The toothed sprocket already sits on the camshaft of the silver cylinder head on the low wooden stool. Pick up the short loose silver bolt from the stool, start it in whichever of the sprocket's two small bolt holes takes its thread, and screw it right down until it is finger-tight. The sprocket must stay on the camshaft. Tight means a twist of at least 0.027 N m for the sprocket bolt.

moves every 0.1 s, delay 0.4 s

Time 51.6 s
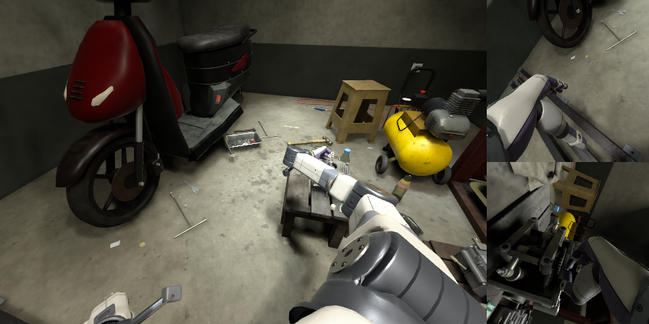C536 R598636422587542475530496595000t518536606i519555608m507545565r490542557l478541552e577598335 L441638287500600500569500427096t515512623i521394624m504394625r487393622l472396602e459644207

R499500500498498495500
R499501501496496490500
R498502501495494487500
R498501500495493487500
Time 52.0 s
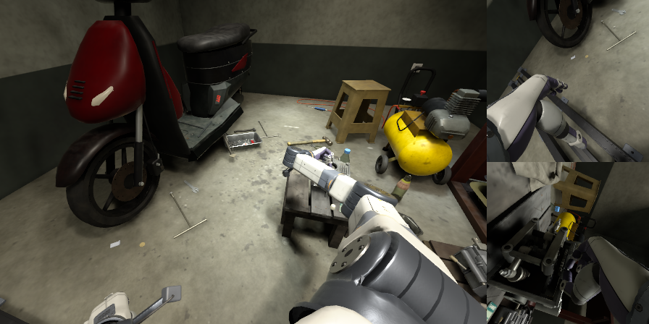C536 R597637422587542475529496595000t517536606i519555608m507545565r490542557l478541552e577598335 L441638287500600500569500427096t515512623i521394624m504394625r487393622l472396602e459644207

R497501500496493487500
R498502500497495488500
R499502500498497492500
R499502500
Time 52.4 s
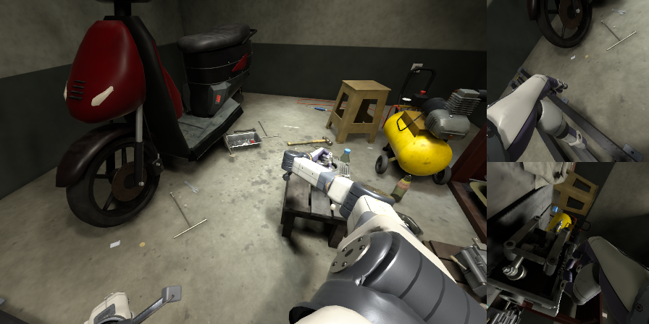C536 R597636423592531478525497597000t517536606i519556608m507545565r490542557l478541552e576599336 L441638287500600500569500427096t515512623i521394624m504394625r487393622l472396602e459644207

Rt502503499i501496498
hold
hold
R500501500500504501500
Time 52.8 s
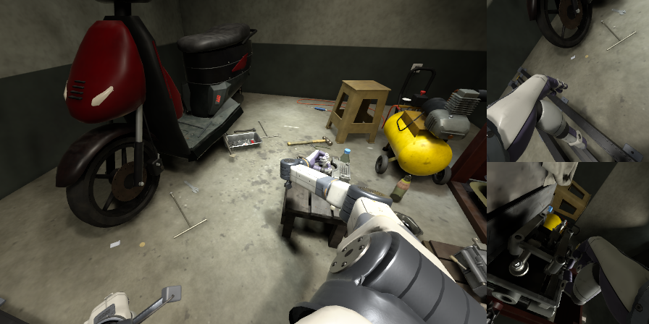C536 R597636423597516483517499598000t517536606i519556608m507545565r490542557l478541552e576600335 L441638287500600500569500427096t515512623i521394624m504394625r487393622l472396602e459644207

R501501501500508500500
R501501501500513500500
R501501501500516500500
R500500501500517500500
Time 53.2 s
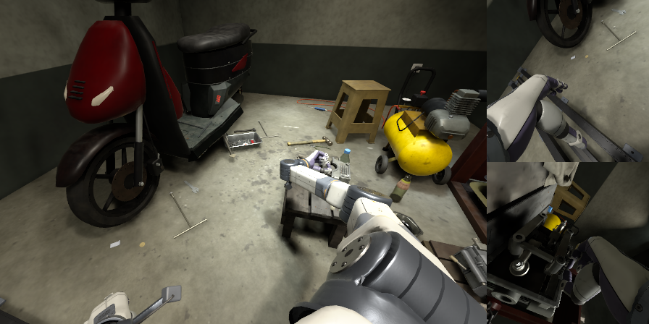C536 R596636423598515484517499599000t518536606i519555608m507545565r490542557l478541552e576601335 L441638287500600500569500427096t515512623i521394624m504394625r487393622l472396602e459644207

R500501501500516500500
R500500500500514500500
R499499499500509500500
R500498498e483490507
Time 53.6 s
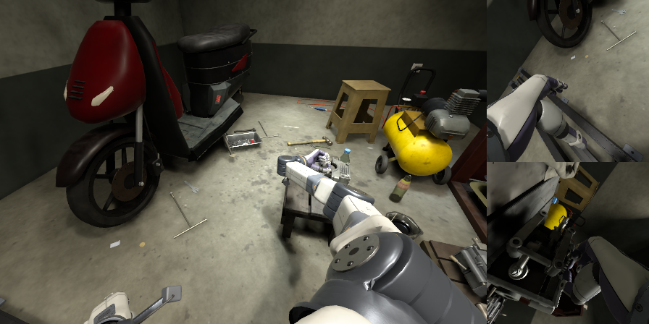C536 R597636423594515471529499596000t518536606i519555608m507545565r490542557l478541552e565602340 L441638287500600500569500427096t515512623i521394624m504394625r487393622l472396602e459644207

Re503502499
R501501500
hold
hold
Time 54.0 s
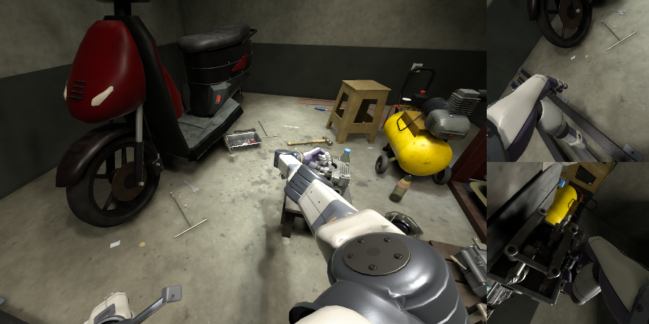C536 R596636422586516451550499587000t519536606i519555608m507545565r490542557l478541552e541594349 L441638287500600500569500427096t515512623i521394624m504394625r487393622l472396602e459644207

Rt500503499i500497499
Rt500501500i500499500
Rt500499500i500501500
Rt500497500i500503500
